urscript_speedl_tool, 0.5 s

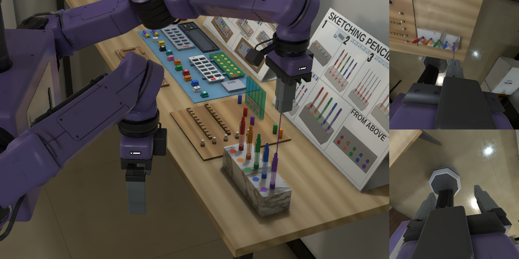R -79 707 866, 0 100 0, -2 0 -100, 94. L 192 685 1105, 0 100 0, 39 0 -92, 1. Base. Camera 953, 1 56 83, 100 -2 0

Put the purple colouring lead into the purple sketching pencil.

speedl(in_tool([0.000, 0.000, 0.000, 0.00, 0.00, 0.00]), a=5) # right
rq_move(0) # right
speedl(in_tool([-0.002, -0.001, 0.146, -0.01, -0.01, 0.00]), a=5) # left
rq_move(255) # left
set_base([0.000, 0.000, 0.000])
